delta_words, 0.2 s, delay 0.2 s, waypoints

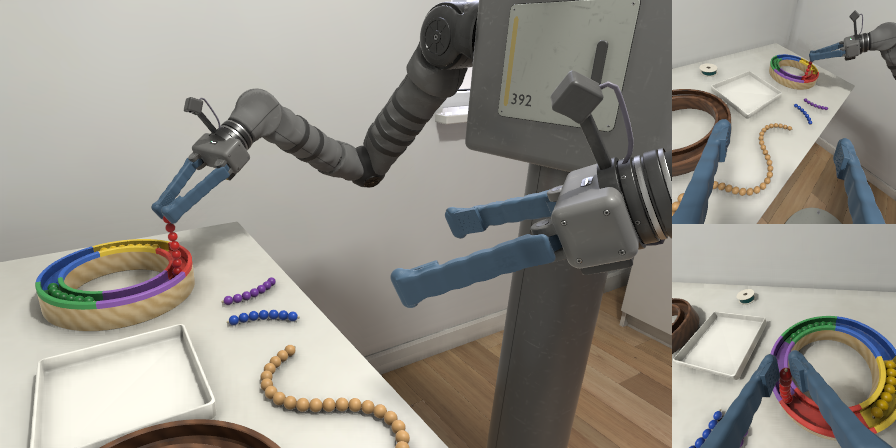R -279 266 744, -54 55 -64, -77 0 64, 13. L 95 187 409, -75 46 48, 50 -8 86, 124. Camera 1214, 0 36 93, 100 0 0

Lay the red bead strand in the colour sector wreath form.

R left 9 down 32 away 49 tipaway 1 cw 3 tipright 1 close 3 L right 0
